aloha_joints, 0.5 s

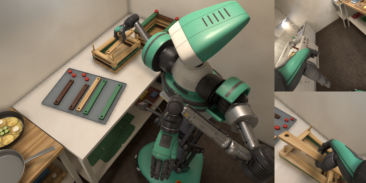R joints -28 10 106 116 40 -93 -8, -76 -668 205, 0 0 -100, 27 -96 0, 25, tips 15 26 124, 23 66 126, 6 66 125, -10 43 56, -22 42 51. L joints 107 53 -71 121 75 -115 87, 409 198 451, 0 1 -100, -87 -50 0, 96, tips 15 12 123, 21 -106 124, 4 -106 125, -13 -107 122, -28 -104 102. Torso joints 388. Base. Camera 674 420 1244, -40 -49 -77, -76 65 -3
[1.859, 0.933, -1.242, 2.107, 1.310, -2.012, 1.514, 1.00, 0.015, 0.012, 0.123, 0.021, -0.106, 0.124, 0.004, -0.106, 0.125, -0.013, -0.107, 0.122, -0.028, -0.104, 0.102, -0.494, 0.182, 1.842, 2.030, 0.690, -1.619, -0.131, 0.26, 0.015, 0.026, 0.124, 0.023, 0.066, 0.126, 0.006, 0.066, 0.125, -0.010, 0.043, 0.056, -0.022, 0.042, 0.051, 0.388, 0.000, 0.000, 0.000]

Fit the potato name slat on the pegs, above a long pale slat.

[1.859, 0.934, -1.242, 2.108, 1.310, -2.011, 1.514, 1.00, 0.015, 0.012, 0.123, 0.021, -0.106, 0.124, 0.004, -0.106, 0.125, -0.013, -0.107, 0.122, -0.028, -0.104, 0.102, -0.489, 0.155, 1.862, 2.037, 0.651, -1.607, -0.092, 0.11, 0.016, 0.041, 0.120, 0.022, 0.058, 0.123, 0.006, 0.061, 0.123, -0.010, 0.043, 0.056, -0.021, 0.041, 0.051, 0.388, 0.000, 0.000, 0.000]
